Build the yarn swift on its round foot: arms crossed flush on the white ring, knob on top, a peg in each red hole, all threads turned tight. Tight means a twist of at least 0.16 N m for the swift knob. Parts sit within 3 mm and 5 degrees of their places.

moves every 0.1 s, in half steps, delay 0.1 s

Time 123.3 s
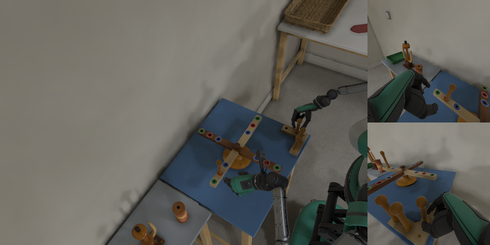C553 R596838472472577443410500544010t515528624i515564626m507544574r490540566l479539559e708770472 L509794389479577560594500533028t516483625i516423626m507457574r490460566l479461559e546770284

R497506495t500505500i501494500
Ri501494500
Rt500502500
Rt500503499i501495498r500501499
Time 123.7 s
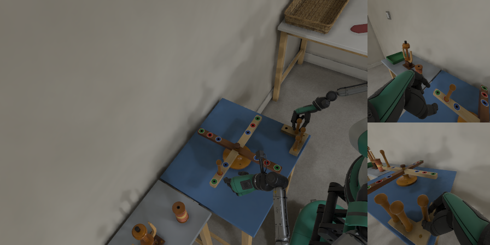C553 R596839471472577443410500544005t515531625i516559626m507544574r490540566l479539559e707770473 L509794389479577560594500533028t516483625i516423626m507457574r490460566l479461559e546770284

Rt500507498i501493497m500500497r500500497l500500497
hold
R500490500t500509498i501492498m500500497r500500497l501500497
R502476500m500500497r500500497l501501498
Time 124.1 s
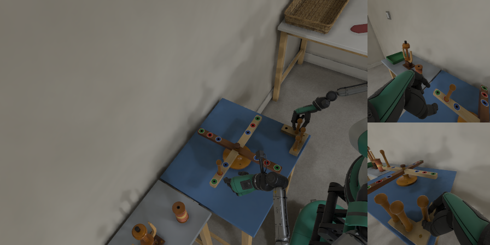C553 R596839471472577443410500544004t515531624i516558625m507544571r490540564l479539557e707770473 L509794389479577560594500533028t516483625i516423626m507457574r490460566l479461559e546770284

R492454498m500500497r500500497l501501498
R472432498500502498500t501508498m500500497r500500497l500500498
R443428498500504498500m500500497r500500497l500500498
R413440497500504500500
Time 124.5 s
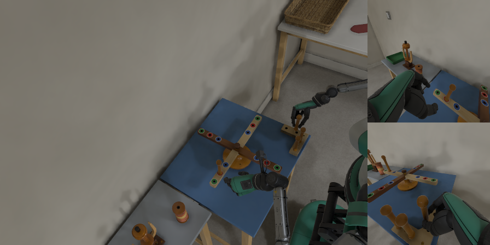C553 R592829471471577444411500545004t515532625i516558626m507544568r490540560l479540554e708769472 L509794389479577560594500533028t516483625i516423626m507457574r490460566l479461559e546770284

R392454497500506500500m500500497r500501498l500501498
R386460495500506500500
R386460495500506502500
R386460495500506502500r500502499
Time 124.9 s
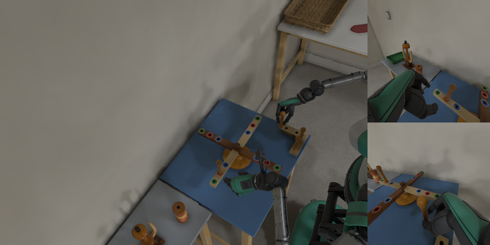C553 R571820470470577444412500548004t515532625i516558626m507544565r490541558l478541552e693767483 L509794389479577560594500533028t516483625i516423626m507457574r490460566l479461559e546770284

R386462497500506500500
R384466497500508500500e387488528
R382472497
R382478498502506502500
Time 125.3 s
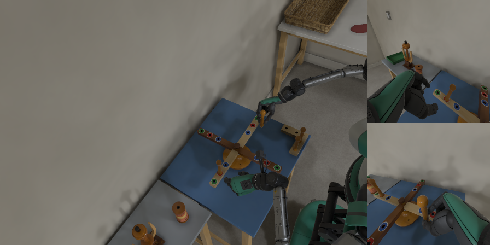C553 R547813469468577445414501551004t515532625i516558626m507544565r490542557l478541552e671766491 L509794389479577560594500533028t516483625i516423626m507457574r490460566l479461559e546770284

R382486497500506502500
R382492497500508502500
R382498498
R380500498502506500500e386494471
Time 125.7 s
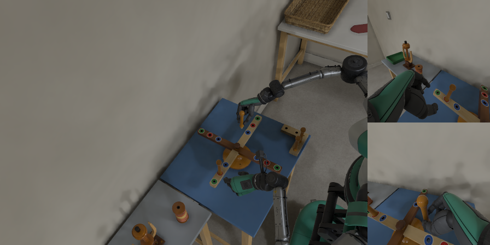C553 R523810468466577446416500554004t515532625i516558626m507544565r490542557l478541552e648764491 L509794389479577560594500533028t516483625i516423626m507457574r490460566l479461559e546770284

R380504498502508500500
R380502498
R390510498500506500500
R403512501500506502500
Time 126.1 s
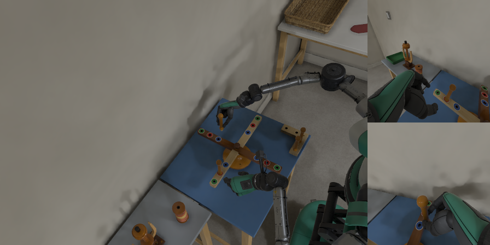C553 R499810467464577447417500556004t515532625i516558626m507544565r490542557l478541552e624765484 L509794389479577560594500533028t516483625i516423626m507457574r490460566l479461559e546770284

R432520501
R467530503502504500500
R491528504
hold
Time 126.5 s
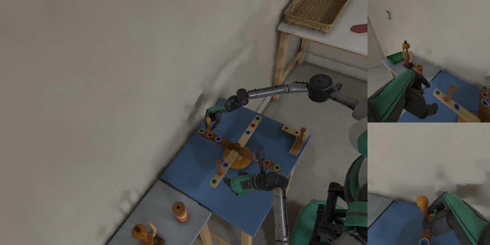C553 R487815467463577448419500558004t515532625i516558626m507544565r490542557l478541552e610769474 L509794389479577560594500533028t516483625i516423626m507457574r490460566l479461559e546770284

R502504502
Rt502508498
hold
hold
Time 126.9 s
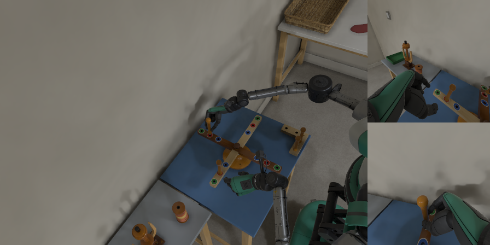C553 R487816467462577449419499559004t515532625i516558626m507544565r490542557l478541552e610770474 L509794389479577560594500533028t516483625i516423626m507457574r490460566l479461559e546770284

hold
R498504502
R495512503500502500500
R495522503
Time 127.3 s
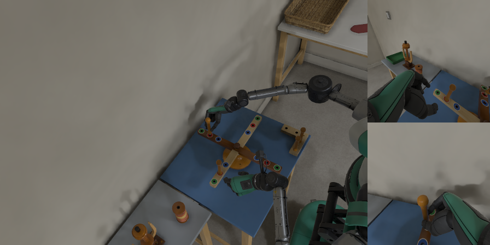C553 R487817467462577449419499559004t516532625i516558626m507544565r490542557l478541552e610770473 L509794389479577560594500533028t516483625i516423626m507457574r490460566l479461559e546770284

R500526502
R502526502
R503522503
R502512502e498500500
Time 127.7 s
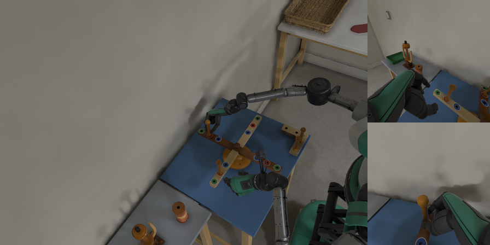C553 R487822468462577449419499559004t516532625i516558626m507544565r490542557l478541552e609773472 L509794389479577560594500533028t516483625i516423626m507457574r490460566l479461559e546770284

hold
hold
hold
hold
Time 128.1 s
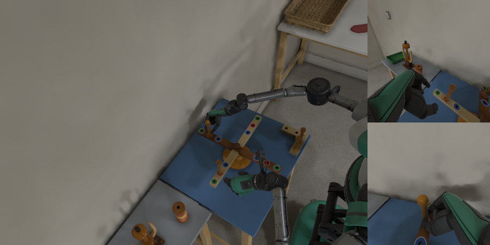C553 R487823468462577449419499559004t516532625i516558626m507544565r490542557l478541552e609773472 L509794389479577560594500533028t516483625i516423626m507457574r490460566l479461559e546770284

Rt500504499i500496499
R500502500t501500500i500499500
Rt500499500i500501500
R500500498t500498500i500501500
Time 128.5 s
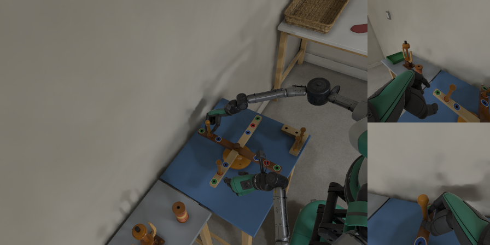C553 R487823468462577449420499559005t516531625i516558626m507544565r490542557l478541552e609773472 L509794389479577560594500533028t516483625i516423626m507457574r490460566l479461559e546770284

Rt500498500i500502500
R502498500t500497500i500503500
R502498502t499493500i499510500m500499503r500499502l500499502
R502496502t499493499i499511499m500498504r500499504l500499504
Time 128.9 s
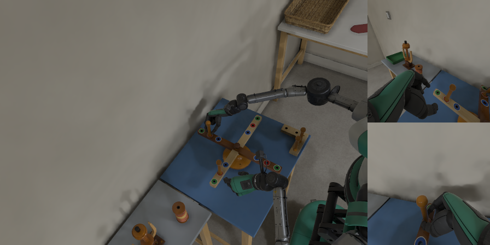C553 R487823468462577449419499559010t516528625i516561626m507544565r490542557l478541552e609773472 L509794389479577560594500533028t516483625i516423626m507457574r490460566l479461559e546770284

R503494503t499496499i499508499m500499507l500499503
R505490505t500499500
R508482512m499501504r500500502l500500502
R517474516500498500500
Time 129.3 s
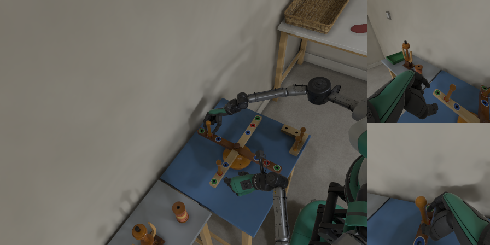C553 R487822469462577449419499559019t515523624i515570625m507543572r490541561l478540555e609773473 L509794389479577560594500533028t516483625i516423626m507457574r490460566l479461559e546770284

R545472518500496500500m500500502r500500502
R575476514500492500500m500500502r499500502l500500502
R598490509502492500500
R611502500502490500500r500500502e602486555
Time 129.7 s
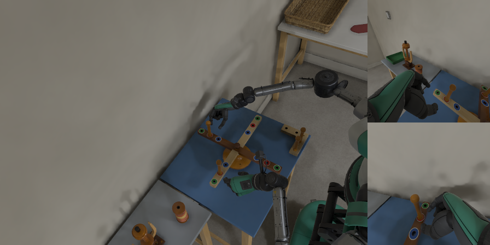C553 R498817472464577448418499557019t515523625i515571625m506543574r490541564l478540558e618770480 L509794389479577561594500533028t516483625i516423626m507457574r490460566l479461559e546770284

R616510495500488500500l501500501e607488546
R616512493500488500500
R616512493500488500500r500499501
R618512493500488498500
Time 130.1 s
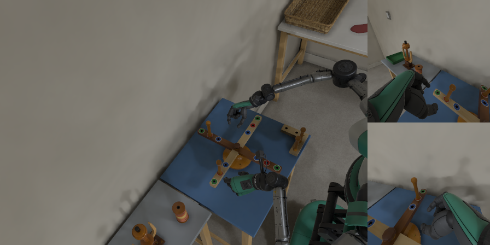C553 R521819471467578446414498551019t515523625i515571625m506543574r490541565l479540559e639768489 L509794389479577561594500533028t516483625i516423626m507457574r490460566l479461559e546770284

R618512495498488498500
R618512493498488498500
R616514493500488500500
R616514493500486500500
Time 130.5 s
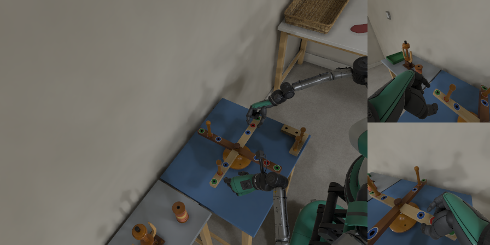C553 R544821470471578444411499545019t515523625i515571625m506543574r490540566l479540559e661768492 L509794389479577561594500533028t516483625i516423626m507457574r490460566l479461559e546770284

R616512493500486500500
R616512493498488498500
R616514493498488498500
R616512493500488500500e595488459
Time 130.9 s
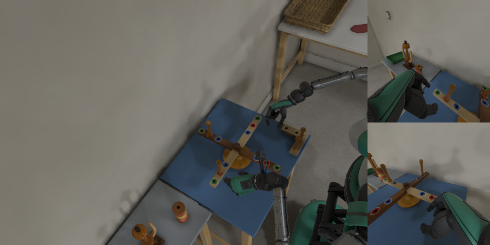C553 R568824469475578442408499538019t515523625i515571625m506543574r490540566l479540559e682767488 L509794389479577561594500533028t516483625i516423626m507457574r490460566l479461559e546770284

R616512493500488500500e595492449
R612514492498488500500e588498444
R598522485498488500500
R577532478500490500500
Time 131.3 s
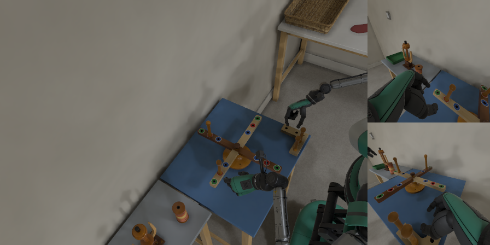C553 R590827468480578441405499532019t515523625i515571625m506543574r490540566l479540559e701765478 L509794389479577561594500533028t516483625i516423626m507457574r490460566l479461559e546770284

R542532477
R513528480498496498500
R499518487498498498500
hold
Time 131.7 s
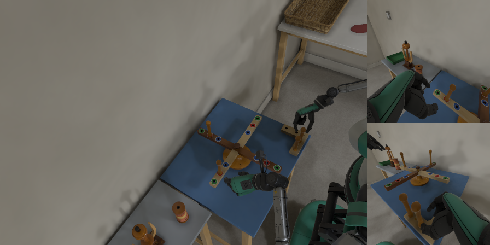C553 R598833463482578440404500528019t515523625i515571625m506543574r490540566l479540559e707765473 L509794389479577560594500533028t516483625i516423626m507457574r490460566l479461559e546770284

hold
hold
hold
hold
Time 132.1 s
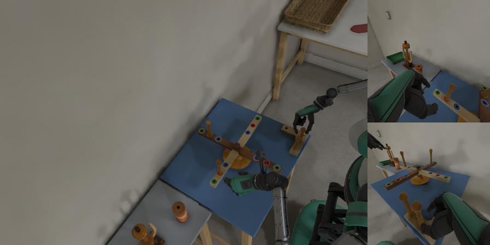C553 R598833463483578440404500528019t515523625i515571625m506543574r490540566l479540559e707765473 L509794389479577560594500533028t516483625i516423626m507457574r490460566l479461559e546770284

R499506496t500504500i500498500
R498512489t500506500i500496500
R498520481498500500500i500496500
R496524479i500495500
R496522481t500504499i500497499m500501500
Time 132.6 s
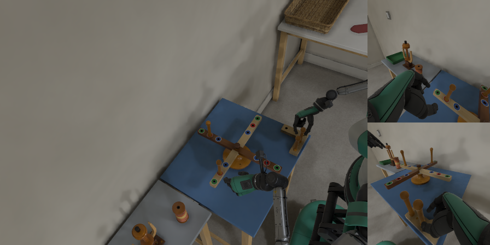C553 R598835461483578439404500528013t515528625i515568625m506543574r490540566l479540559e706765474 L509794389479577560594500533028t516483625i516423626m507457574r490460566l479461559e546770284

R497516487t500502500i500499500
R498510491t499504500i500496500
Rt500503500i500497500
Rt500505500i500496500
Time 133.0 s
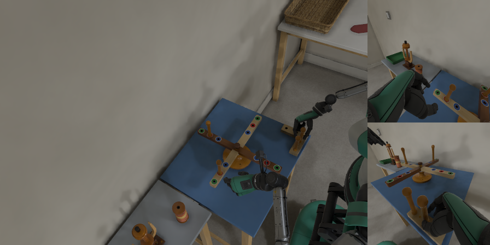C553 R597839458483577439404500528009t515531624i515565625m506544574r490540566l479540559e704765476 L509794389479577560594500533028t516483625i516423626m507457574r490460566l479461559e546770284

R500500500t500505500i500496500
hold
Rt500502499i500499499
Rt500506497i501495498m500500498r500500498l500500499
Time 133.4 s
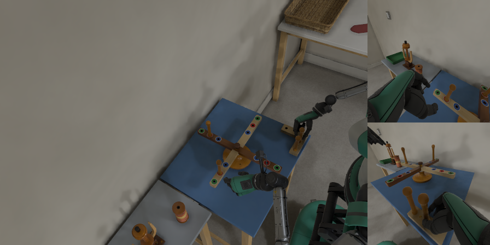C553 R597839458483577439404500528004t515534625i515562626m506544574r490540566l479540559e704765476 L509794389479577560594500533028t516483625i516423626m507457574r490460566l479461559e546770284

R500494500t500507497i501494498m500500497r500500497l500500497
R500480498
R498456500m500500497r500500497
R491428504t501506499m500500497r500500497l501501498
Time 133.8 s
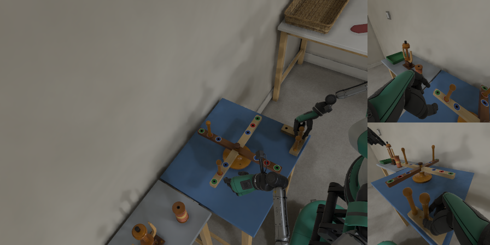C553 R597838458483577439404500528002t515535624i516562625m506544572r490540563l479540557e704765475 L509794389479577560594500533028t516483625i516423626m507457574r490460566l479461559e546770284

R477410509m500500497l501501498
R460406514m500500497r500500497l500501498
R438416511
R418434500m500500497r500501498l500500498
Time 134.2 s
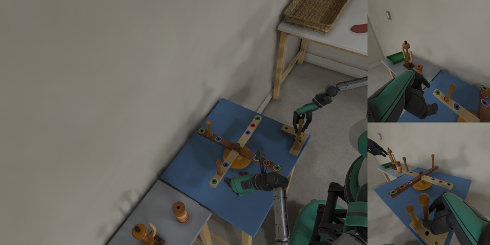C553 R592822459482577439404500528003t515535624i516562625m506544568r490540560l479541555e705763475 L509794389479577561594500533028t516483625i516423626m507457574r490460566l479461559e546770284

R403456487
R395476473
R396488461500502500500m500500499r499501499l500501499
R400496453
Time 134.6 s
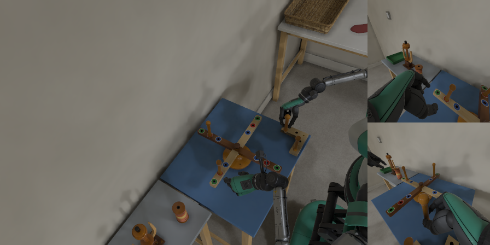C553 R574812457483577439404500527003t515535624i516562625m507544565r490541558l479541553e690765485 L509794389479577560594500533028t516483625i516423626m507457574r490460566l479461559e546770284

R409498441e401510529
R420500425e403502522
R442500409e415500512
R465504398
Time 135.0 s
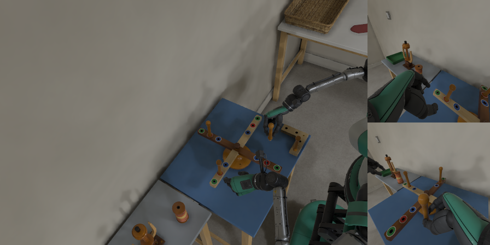C553 R555811446483577439404501527003t515535624i516562625m507544565r490542558l478542552e669767491 L509794389479577560594500533028t516483625i516423626m507457574r490460566l479461559e546770284

R481502402
R492510414500502500500
R496518442
R498526473
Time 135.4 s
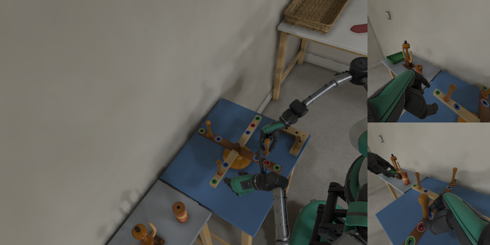C553 R550812426483577439404500527003t515535624i516562625m507544565r490542558l478542552e656769492 L509794389479577560594500533028t516483625i516423626m507457574r490460566l479461559e546770284

R499524494
hold
hold
hold
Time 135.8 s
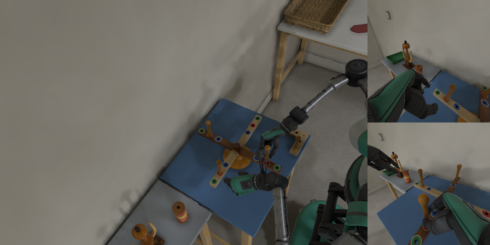C553 R550816423483577439404501528003t515535624i516562625m507544565r490542558l478542552e653771492 L509794389479577560594500533028t516483625i516423626m507457574r490460566l479461559e546770284

R500500500
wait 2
R500506498501494506500
R501512494500488510500
R501520496500490510500
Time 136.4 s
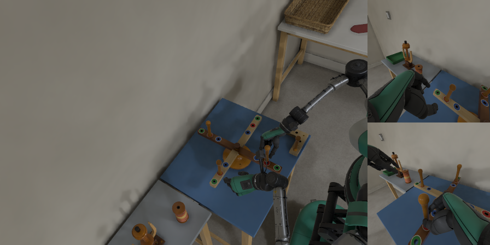C553 R550816422483577439404499526003t515535624i516562625m507544565r490542558l478542552e654771492 L509794389479577560594500533028t516483625i516423626m507457574r490460566l479461559e546770284

R500524498499496504500
R500526500t502506498r500501500
R500524500
R500516500
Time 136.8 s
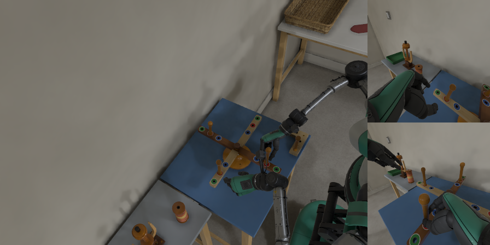C553 R550821422482576438403495522003t516535624i516562625m507544565r490542558l478542552e654773491 L509794389479577560594500533028t516483625i516423626m507457574r490460566l479461559e546770284

R500508500
hold
hold
hold
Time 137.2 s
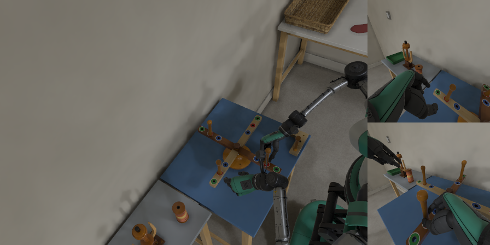C553 R550823422482576438403495522002t517536624i516562625m507544565r490542558l478542552e654774491 L509794389479577560594500533028t516483625i516423626m507457574r490460566l479461559e546770284

R500494500t498505498
R500486500
R500478500
R502472500
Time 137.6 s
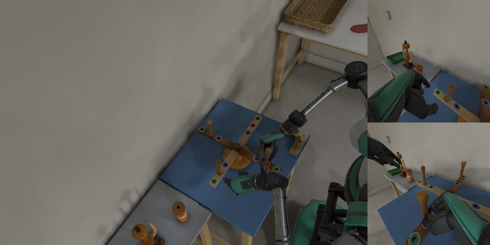C553 R550822422482576438403496522003t516535624i516562625m507544565r490542558l478542552e654773491 L509794389479577560594500533028t516483625i516423626m507457574r490460566l479461559e546770284

R502474500
R500478498
R500488498
hold
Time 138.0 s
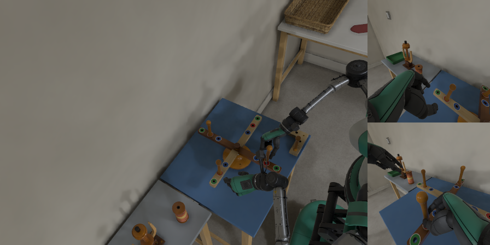C553 R550817422482576438403496522003t515535624i516562625m507544565r490542558l478542552e654772492 L509794389479577560594500533028t516483625i516423626m507457574r490460566l479461559e546770284

R500498500
hold
hold
hold
R496512499498502500500e494498501
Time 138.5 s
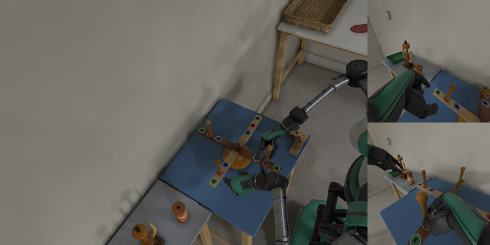C553 R550816422482576438403496522003t515535624i516562625m507544565r490542558l478542552e654772492 L509794389479577560594500533028t516483625i516423626m507457574r490460566l479461559e546770284

R494524499494502501500
R494522499
R498514500498502500500
R500514500
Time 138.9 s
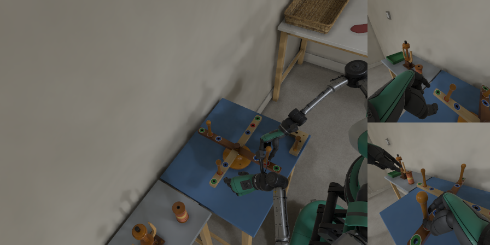C553 R549820421482574436403496523003t515535624i516562625m507544565r490542558l478542552e653772492 L509794389479577560594500533028t516483625i516423626m507457574r490460566l479461559e546770284

R502518500
R502522502
R502522502
hold
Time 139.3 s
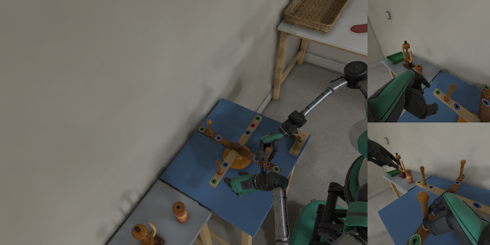C553 R549823422482574436403496524003t515535624i516562625m507544565r490542558l478542552e653774491 L509794389479577560594500533028t516483625i516423626m507457574r490460566l479461559e546770284

R502508500
hold
hold
R500498500
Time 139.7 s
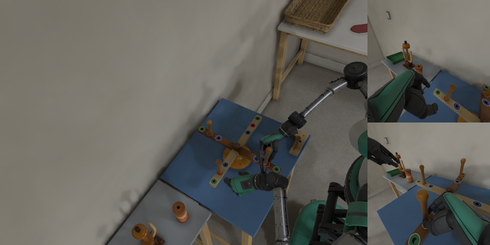C553 R549824422481574436403496524003t516535624i516562625m507544565r490542558l478542552e653774491 L509794389479577560594500533028t516483625i516423626m507457574r490460566l479461559e546770284

R500490500
R500480500
R502472500
R502472500
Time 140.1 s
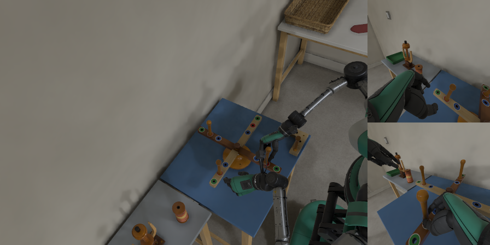C553 R549822422482575436403496524003t515535624i516562625m507544565r490542558l478542552e653774491 L509794389479577560594500533028t516483625i516423626m507457574r490460566l479461559e546770284

R500478500t502506499i501493498
R500488498
hold
R500498500
